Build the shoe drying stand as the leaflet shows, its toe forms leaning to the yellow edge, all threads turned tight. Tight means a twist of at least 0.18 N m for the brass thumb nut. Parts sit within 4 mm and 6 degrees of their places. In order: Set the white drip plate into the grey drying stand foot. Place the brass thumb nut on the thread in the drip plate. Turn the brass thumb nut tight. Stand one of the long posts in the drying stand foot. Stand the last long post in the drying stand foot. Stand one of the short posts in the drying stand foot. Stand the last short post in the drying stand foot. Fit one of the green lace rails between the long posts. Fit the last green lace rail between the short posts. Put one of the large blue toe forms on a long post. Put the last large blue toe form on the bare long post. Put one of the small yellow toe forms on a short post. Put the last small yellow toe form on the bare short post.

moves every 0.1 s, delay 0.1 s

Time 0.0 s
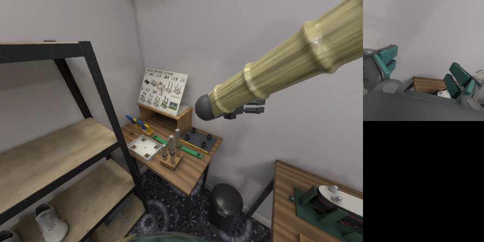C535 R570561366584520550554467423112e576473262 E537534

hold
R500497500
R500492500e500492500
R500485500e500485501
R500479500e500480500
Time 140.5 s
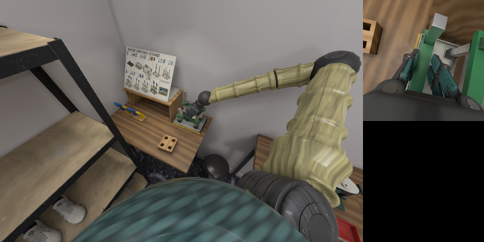C549 R509661402457588520544501590031e632551353 E475548

hold
hold
hold
hold
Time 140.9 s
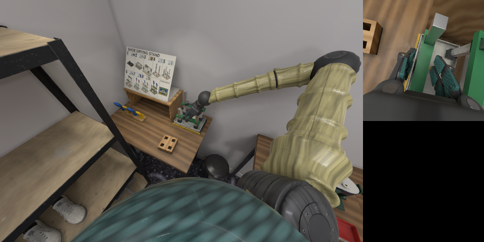C549 R509662401457588520544501590046e632551353 E475548

hold
R500488500
R499476500
R494463500501500499500e507491492
R488457500502500498500
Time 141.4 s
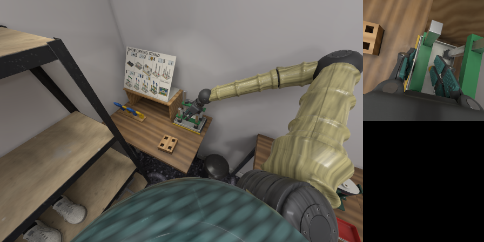C549 R509657401457588520544501590046e633550352 E475548

R476458501503500498500
R464463502503500498500
R455471503503500497500
R450479503504501497504
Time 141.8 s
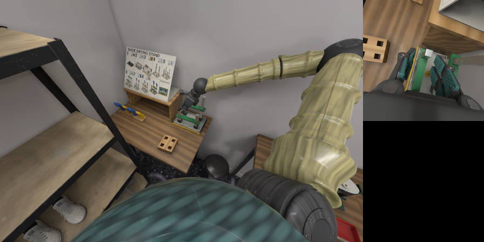C549 R499639402459588524544496590046e628541353 E475548

R447486503505501497500
R447491504505500497500
R446494506505500498500
R447498506505500498500
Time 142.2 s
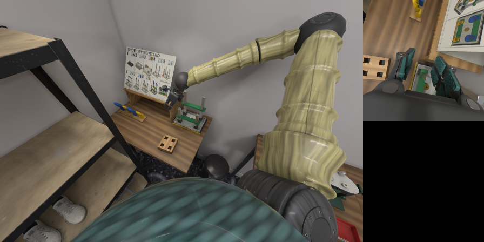C549 R477632403464588530544488589050e603527364 E475548

R447500507505500497500
R447502508505500497500e439495516
R447504509506500497500e439498513
R448505509506500497500e439500510
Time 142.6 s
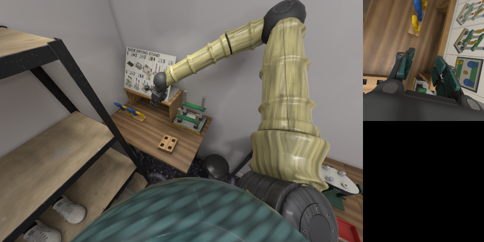C549 R454632406468588536544480588050e576523372 E475548

R448505509506501497500e439502508
R448505510506501497500
R448507510506500497500
R448507510505500497500
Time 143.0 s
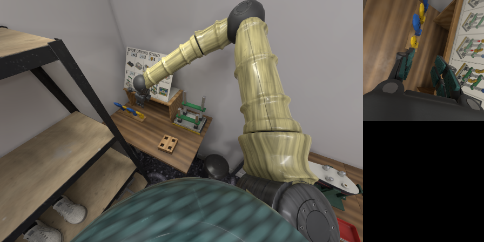C549 R430635410473586544543470585050e548523375 E475548

R449507511505500497500
R449507511506500497500
R450508511506500497500
R452509511505500497500
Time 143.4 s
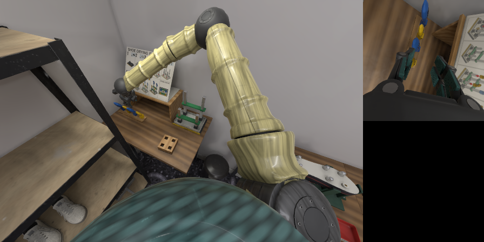C549 R407638414477584550542462583050e522528374 E475548

R454509512504500498500
R457509512504500498500
R460510513504500499500
R464512513504500499500
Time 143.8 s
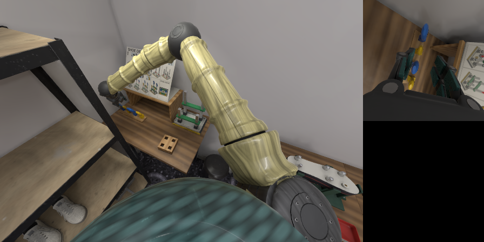C549 R386643418481582555540456580050e500537370 E475548

R469515515503500499500
R473516517503500499500
R482516516
R490514513502500500500
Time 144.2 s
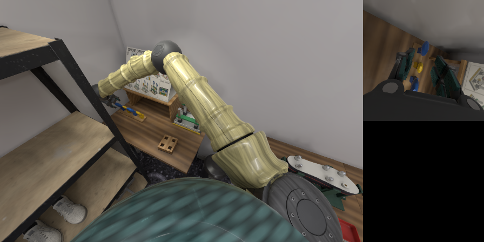C549 R371649424483580558539452578050e485549366 E475548

R498508509
R501502504
hold
hold
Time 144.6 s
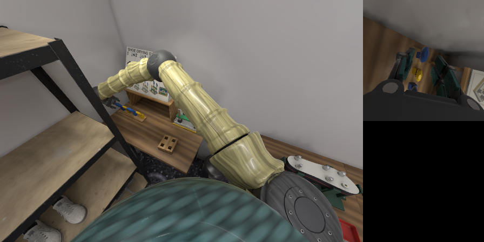C549 R368653428483579559539451577050e482554365 E475548

hold
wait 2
R501500501
hold
hold
